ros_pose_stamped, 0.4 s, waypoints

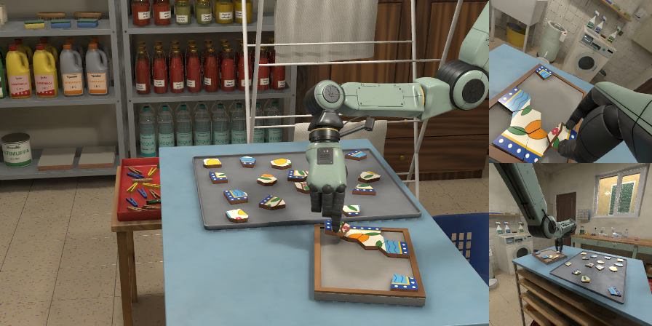R 409 463 74, -8 -4 -100, -28 96 -2, 13, tips 19 33 149, 21 75 151, 9 54 76, -14 51 67. Base. Camera 53 1732 758, 38 -84 -39, -91 -41 1
pose: {position: {x: 0.4090, y: 0.4632, z: 0.0738}, orientation: {x: 0.141, y: -0.989, z: 0.014, w: 0.043}}
gripper: {position: 0.0125}
thumb: {thumb_x: 0.0192, thumb_y: 0.0333, thumb_z: 0.1491}
index: {index_x: 0.0206, index_y: 0.0754, index_z: 0.1507}
middle: {middle_x: 0.0086, middle_y: 0.0544, middle_z: 0.0760}
ring: {ring_x: -0.0138, ring_y: 0.0514, ring_z: 0.0673}
base: {forward: 0.0000, left: 0.0000, turn_left: 0.000}

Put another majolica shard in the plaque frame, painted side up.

pose: {position: {x: 0.4078, y: 0.4766, z: 0.0674}, orientation: {x: 0.151, y: -0.988, z: 0.009, w: 0.040}}
gripper: {position: 0.0000}
thumb: {thumb_x: 0.0212, thumb_y: 0.0524, thumb_z: 0.1440}
index: {index_x: 0.0236, index_y: 0.0563, index_z: 0.1446}
middle: {middle_x: 0.0085, middle_y: 0.0539, middle_z: 0.0762}
ring: {ring_x: -0.0137, ring_y: 0.0505, ring_z: 0.0679}
